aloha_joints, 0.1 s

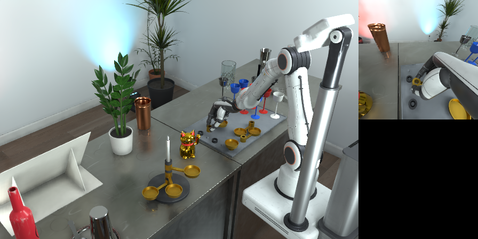R joints 19 20 123 93 24 -86, 647 -60 70, 16 44 -88, 93 -36 -1, 10, tips 21 43 176, 22 87 178, 9 62 98, -14 57 87, -30 57 78. Torso joints 585. Base. Camera -532 1072 1115, 67 -52 -53, -61 -79 0
[0.332, 0.345, 2.146, 1.626, 0.424, -1.507, 0.07, 0.021, 0.043, 0.176, 0.022, 0.087, 0.178, 0.009, 0.062, 0.098, -0.014, 0.057, 0.087, -0.030, 0.057, 0.078, 0.585, 0.000, 0.000, 0.000]

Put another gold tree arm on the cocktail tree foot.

[0.323, 0.248, 2.147, 1.374, 0.413, -1.229, 0.00, 0.024, 0.069, 0.168, 0.026, 0.060, 0.168, 0.009, 0.062, 0.094, -0.014, 0.058, 0.083, -0.030, 0.058, 0.075, 0.585, 0.000, 0.000, 0.000]
